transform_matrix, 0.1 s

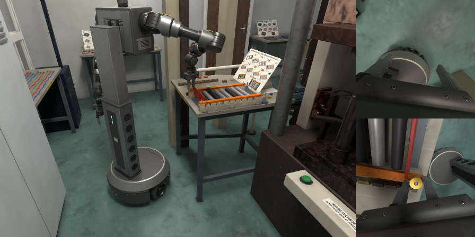R 310 -352 946, 0 -1 -100, -98 19 0, 35. L -20 385 562, 0 0 -100, 98 17 0, 110. Base. Camera -964 -1285 1549, 67 56 -48, 63 -77 -2
right matrix: -0.194 -0.981 -0.001 0.310 -0.981 0.194 -0.006 -0.352 0.006 0.000 -1.000 0.946; gripper: 0.035
left matrix: -0.175 0.985 -0.002 -0.020 0.985 0.175 -0.004 0.385 -0.003 -0.003 -1.000 0.562; gripper: 0.110
base: 0.000 0.000 0.000

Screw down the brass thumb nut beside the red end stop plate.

right matrix: 0.344 -0.939 0.003 0.310 -0.939 -0.344 -0.004 -0.352 0.004 -0.001 -1.000 0.946; gripper: 0.044
